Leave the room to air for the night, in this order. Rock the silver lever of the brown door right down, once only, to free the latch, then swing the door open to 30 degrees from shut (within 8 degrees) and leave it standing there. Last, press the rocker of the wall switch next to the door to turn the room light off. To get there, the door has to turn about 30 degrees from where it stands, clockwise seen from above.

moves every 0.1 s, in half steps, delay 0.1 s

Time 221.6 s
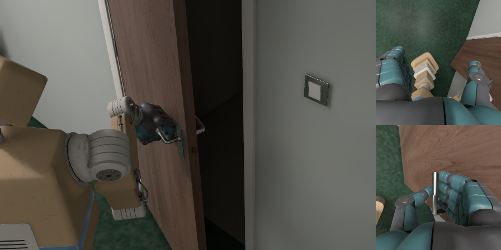C538 R449796622537579549574443535013t500474681i543512682m514512682r486512682l457512682e432774514 L292695546491596526552482584157t500597680i543407683m514407683r486407683l457407683e238649474

Rt500492498i500515501m500515501r500515501l500515501
Rt500490498i500514501m500514501r500514501l500514501
Rt500491499i500511501m500511501r500511501l500511501
Rt500496500
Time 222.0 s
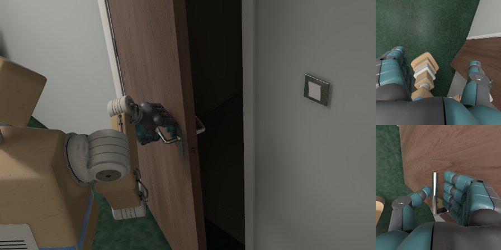C538 R449796622537579549574443535035t500466680i543527683m514527683r486527683l457527683e433774514 L292695546491596526552482584157t500597680i543407683m514407683r486407683l457407683e238649474

R502496493500498500500t500501501
R496478478497490499500
R492460456497480497500
R495456427497472499500t500502500
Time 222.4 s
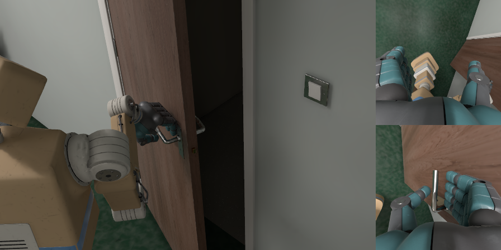C538 R448791618534579551571443542037t500466680i543529683m514529683r486529683l457529683e432775511 L292695546491596526552482584157t500597680i543407683m514407683r486407683l457407683e238649474

R499464404498468501500
R510478394497464499500
R520490397497464499500
R534496413497464499500
